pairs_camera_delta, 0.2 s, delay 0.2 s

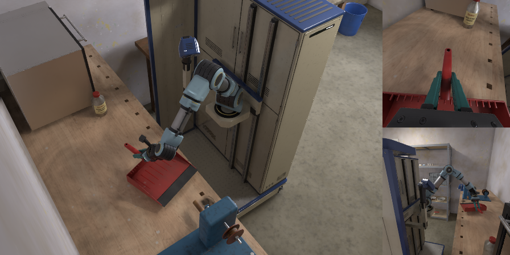R -248 123 1732, -58 11 81, 61 -60 52, 22. Camera 1458, 0 -66 -75

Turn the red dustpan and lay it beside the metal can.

position x=-19 y=+1 z=-7 rotation rx=-1.0 ry=-11.1 rz=-14.6 grip=-21
